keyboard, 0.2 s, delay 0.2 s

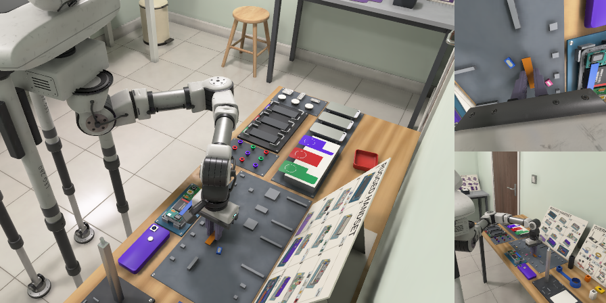R -8 847 652, -1 100 0, -85 0 52, 15. Base. Camera 870, 2 65 76, 100 -3 0

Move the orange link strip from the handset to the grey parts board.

> z15
